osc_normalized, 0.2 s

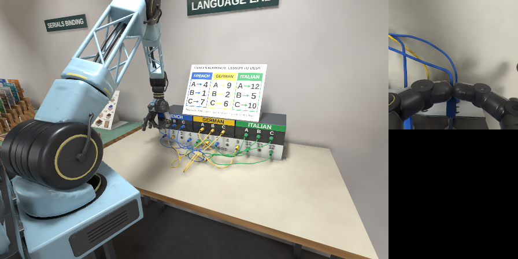R 613 413 108, -9 -5 -99, -34 94 -1, 0, tips 0 -13 158, 30 94 177, 0 8 161, -30 94 176. Base. Camera 5 -466 501, 66 66 -36, 70 -72 -2

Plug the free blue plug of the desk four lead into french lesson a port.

[0.012, 0.008, 0.036, 0.066, -0.145, 0.054, 1.00, 0.000, 0.000, 0.000, 0.000, 0.000, 0.000, 0.000, 0.000, 0.000, 0.000, 0.000, 0.000, 0.000, 0.000, 0.000]
